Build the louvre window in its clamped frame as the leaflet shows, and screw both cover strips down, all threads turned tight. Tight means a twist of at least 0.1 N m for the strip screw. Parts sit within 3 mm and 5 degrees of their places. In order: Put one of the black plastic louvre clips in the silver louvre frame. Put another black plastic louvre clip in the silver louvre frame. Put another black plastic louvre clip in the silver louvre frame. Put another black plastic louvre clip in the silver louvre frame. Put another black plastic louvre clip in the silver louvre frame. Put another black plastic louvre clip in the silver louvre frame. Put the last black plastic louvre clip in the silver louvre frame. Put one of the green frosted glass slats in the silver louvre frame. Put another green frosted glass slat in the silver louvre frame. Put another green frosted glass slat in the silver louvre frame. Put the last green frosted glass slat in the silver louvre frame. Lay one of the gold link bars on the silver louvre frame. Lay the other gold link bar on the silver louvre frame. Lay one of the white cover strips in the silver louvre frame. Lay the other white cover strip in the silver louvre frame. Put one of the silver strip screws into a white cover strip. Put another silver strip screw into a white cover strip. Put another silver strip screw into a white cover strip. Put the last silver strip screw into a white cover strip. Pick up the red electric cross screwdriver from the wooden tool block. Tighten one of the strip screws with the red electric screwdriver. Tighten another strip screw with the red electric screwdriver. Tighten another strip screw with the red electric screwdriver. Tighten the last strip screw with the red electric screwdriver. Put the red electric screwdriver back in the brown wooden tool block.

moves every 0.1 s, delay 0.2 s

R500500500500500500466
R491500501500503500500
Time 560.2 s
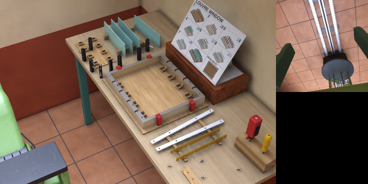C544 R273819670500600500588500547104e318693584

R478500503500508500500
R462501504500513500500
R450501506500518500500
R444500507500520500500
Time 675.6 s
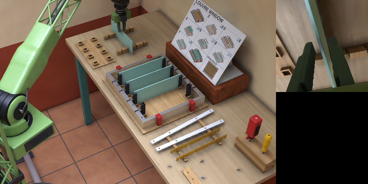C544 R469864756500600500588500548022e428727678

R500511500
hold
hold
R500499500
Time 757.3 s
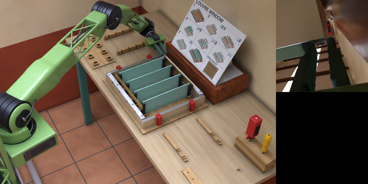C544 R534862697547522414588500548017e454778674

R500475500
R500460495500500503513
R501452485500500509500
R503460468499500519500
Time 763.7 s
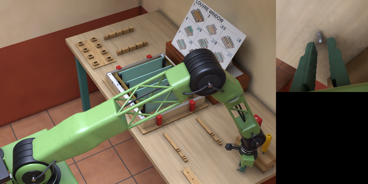C544 R610885513500600500509500600019e548725499

hold
hold
R500500500
R500491500
R500482500
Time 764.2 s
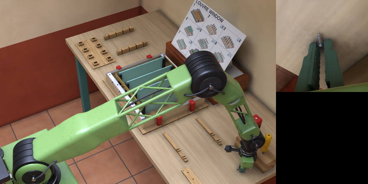C544 R610886512500600500509500600010e548726500

R499484500
hold
hold
hold
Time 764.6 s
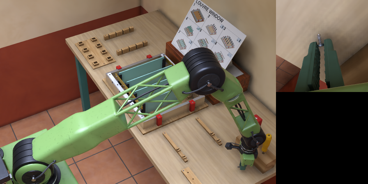C544 R609881513500600500509500600010e546722499

R500484500
R500467500
R500450500
R498445501499501501500
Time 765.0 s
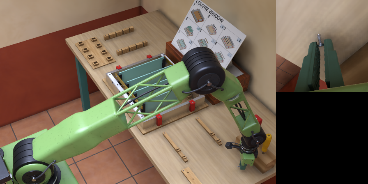C544 R610877513500600500509500600010e544717499

R482449509497506504500
R465460518494511508500
R451479526490514511500
R442494530487518513500
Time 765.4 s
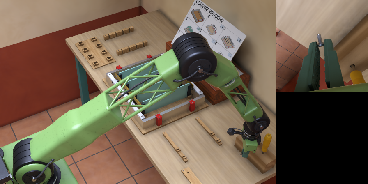C544 R604854515496600497515503599010e533701501

R438499531483520513500
R437499530480520511500
R440498528477520508500
R443498526474519506500
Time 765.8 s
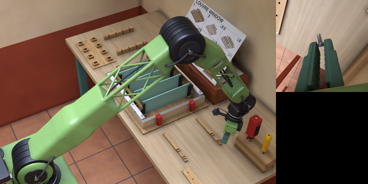C544 R579850528477595480538528588010e526699518

R449498525471518502500
R454497526470517498500
R459497526469515494500
R464496527468514490500
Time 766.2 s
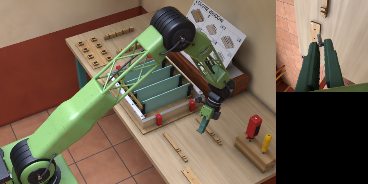C544 R556849540463581454558559557010e520704539

R469497529468512486500
R474496531468510483500
R478496533469508479500
R483496536470506476500
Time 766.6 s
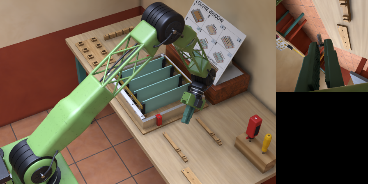C544 R541847552463560429576563514010e513714561

R485497538472504474500
R488497540474502472500
R490497536478500474500
R492498529484500479500
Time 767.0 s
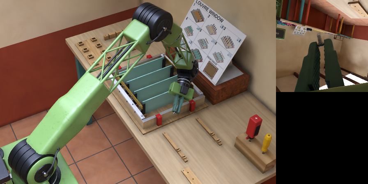C544 R534845568474536410594531485010e504728581

R495499519490500486500
R498500508
hold
R500501499500500500500
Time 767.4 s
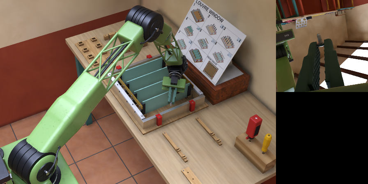C544 R531843579482523404598501482010e499735589

hold
R500500500 B500503504
B500508515
B500515531
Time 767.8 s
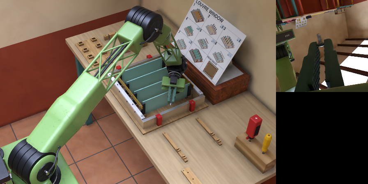C544 R531844579482522404598500482010e499735590

B501523546
B503529558
B504533565
B505534569
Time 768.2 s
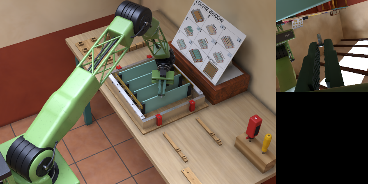C544 R514844601492522403600501492010e477735612

B507533568
B509529562
B509524553
B507518540
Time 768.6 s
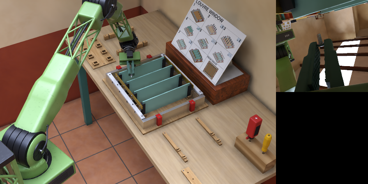C544 R476844639513522403599500513010e438735642

B504511525
R501500499500500500500 B501505510
R501500499
hold
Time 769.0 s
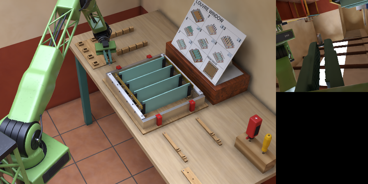C544 R454844656523522405597500524010e421735652

hold
hold
hold
hold
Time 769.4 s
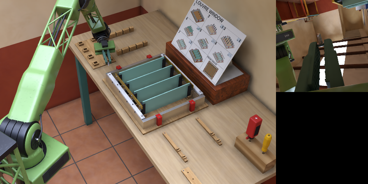C544 R455844655523522405597500524010e422735652

R500510500
R501520499
R502526499
R502525499
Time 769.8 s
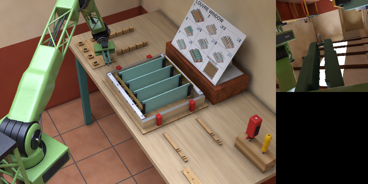C544 R455848655523522405597500524010e422738653

R501524499
R501520500
R501510499
R500503499
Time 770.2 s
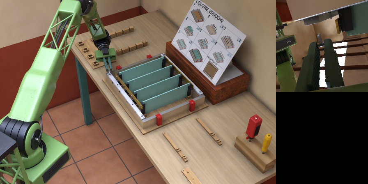C544 R455858655523522405597500524010e423747656

hold
hold
hold
hold
hold
